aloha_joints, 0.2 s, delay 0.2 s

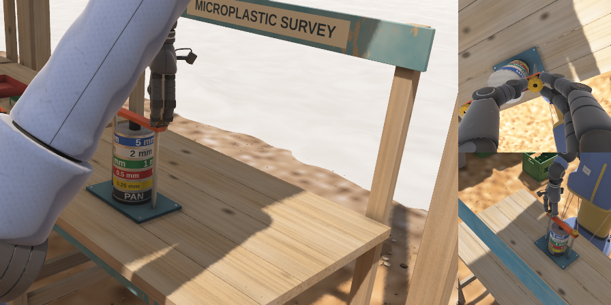R joints 147 10 -125 105 -53 49 -54, 659 58 260, 0 1 -100, -53 -85 0, 20, tips 0 -24 176, 15 18 178, -15 21 179. Torso joints 467. Base. Camera -196 -837 652, 74 58 -36, 64 -76 9
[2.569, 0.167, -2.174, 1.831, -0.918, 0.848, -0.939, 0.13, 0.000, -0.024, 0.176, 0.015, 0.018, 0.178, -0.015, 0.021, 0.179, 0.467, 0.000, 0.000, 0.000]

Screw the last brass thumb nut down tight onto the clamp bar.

[2.495, 0.201, -2.068, 1.813, -1.077, 0.801, -0.159, 0.04, 0.000, -0.014, 0.173, 0.015, 0.009, 0.175, -0.015, 0.010, 0.175, 0.466, 0.000, 0.000, 0.000]
